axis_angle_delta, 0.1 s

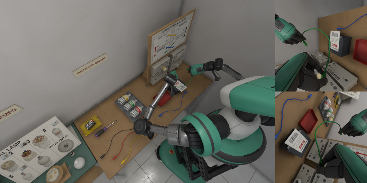R 499 -105 238, 70 -16 -70, 1 98 -21, 0, tips 13 40 126, 17 48 125, 6 45 62, -10 43 56, -22 42 51. L 499 107 245, 71 16 -69, -3 98 21, 1, tips 16 -35 124, 16 -57 126, 7 -45 62, -10 -43 56, -22 -42 51. Base. Camera -44 505 1053, 53 -15 -84, -34 -94 -4

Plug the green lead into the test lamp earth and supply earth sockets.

right position: -0.1 0.2 -0.3; rotation: 0.54 0.68 -0.49 6.5; thumb: 0.4 2.1 -0.7; index: 0.3 -1.6 -0.7; middle: 0.0 0.0 0.0; ring: 0.0 0.0 0.0; little: 0.0 0.0 0.0
left position: 0.1 -0.8 1.1; rotation: -0.19 -0.81 0.55 2.9; gripper: 0.0; thumb: 0.0 -1.5 -0.5; index: 0.3 1.5 -0.6; ring: 0.0 0.0 0.0; little: 0.0 0.0 0.0
base: 0.0 0.0 0.0
